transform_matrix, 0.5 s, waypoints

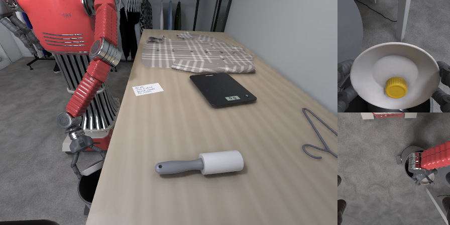R 505 34 966, 0 0 -100, 0 100 0, 126, tips 18 -74 147, 18 74 147, -18 74 147, -18 -74 147. L 671 225 502, 55 40 -74, 59 -81 0, 97, tips 19 58 147, 18 -55 147, -18 -54 147, -18 57 146. Camera 1062 513 1159, -76 7 -64, 5 100 5
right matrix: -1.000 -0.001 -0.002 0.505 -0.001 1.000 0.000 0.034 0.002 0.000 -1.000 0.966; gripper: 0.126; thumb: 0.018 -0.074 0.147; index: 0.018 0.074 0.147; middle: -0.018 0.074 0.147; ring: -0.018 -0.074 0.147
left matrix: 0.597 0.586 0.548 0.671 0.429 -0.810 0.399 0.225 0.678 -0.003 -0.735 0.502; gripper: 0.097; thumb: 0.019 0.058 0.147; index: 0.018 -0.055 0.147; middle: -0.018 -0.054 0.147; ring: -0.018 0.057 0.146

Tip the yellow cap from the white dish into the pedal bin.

right matrix: -1.000 -0.001 -0.001 0.505 -0.001 1.000 0.000 0.034 0.001 0.000 -1.000 0.967
left matrix: 0.344 0.586 0.734 0.676 0.251 -0.810 0.530 0.240 0.905 0.002 -0.425 0.492; gripper: 0.082; thumb: 0.018 0.051 0.148; index: 0.018 -0.039 0.147; middle: -0.018 -0.039 0.148; ring: -0.018 0.038 0.147
